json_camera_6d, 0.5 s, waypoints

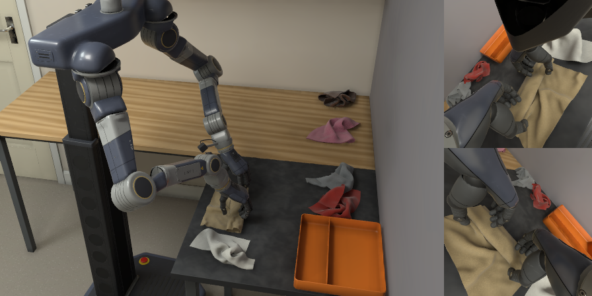R 38 213 1700, -12 83 55, 97 -2 23, 40, tips 15 19 124, 20 74 125, 4 73 125, -13 75 122, -28 77 109. L 35 138 1788, -12 82 56, -80 -41 43, 40, tips 15 -20 124, 21 -74 125, 4 -75 125, -12 -75 122, -28 -77 109. Base. Camera 1129, -1 -84 -54
{"right": {"position": [0.038, 0.213, 1.700], "rotation": [-0.199, -0.562, 0.803, 0.973, -0.017, 0.229], "gripper": 0.040, "thumb": [0.015, 0.019, 0.124], "index": [0.020, 0.074, 0.125], "middle": [0.004, 0.073, 0.125], "ring": [-0.013, 0.075, 0.122], "little": [-0.028, 0.077, 0.109]}, "left": {"position": [0.035, 0.138, 1.788], "rotation": [-0.587, 0.400, -0.704, -0.801, -0.412, 0.434], "gripper": 0.040, "thumb": [0.015, -0.020, 0.124], "index": [0.021, -0.074, 0.125], "middle": [0.004, -0.075, 0.125], "ring": [-0.012, -0.075, 0.122], "little": [-0.028, -0.077, 0.109]}, "base": [0.000, 0.000, 0.000]}

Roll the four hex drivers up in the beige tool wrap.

{"right": {"position": [0.025, 0.213, 1.703], "rotation": [-0.198, -0.563, 0.802, 0.973, -0.013, 0.231], "gripper": 0.040, "thumb": [0.015, 0.019, 0.124], "index": [0.021, 0.074, 0.125], "middle": [0.004, 0.076, 0.126], "ring": [-0.013, 0.075, 0.122], "little": [-0.028, 0.076, 0.109]}, "left": {"position": [0.054, 0.146, 1.788], "rotation": [-0.587, 0.400, -0.704, -0.801, -0.412, 0.434], "gripper": 0.040, "thumb": [0.015, -0.020, 0.124], "index": [0.021, -0.074, 0.125], "middle": [0.004, -0.075, 0.125], "ring": [-0.012, -0.075, 0.122], "little": [-0.028, -0.076, 0.109]}, "base": [0.000, 0.000, 0.000]}
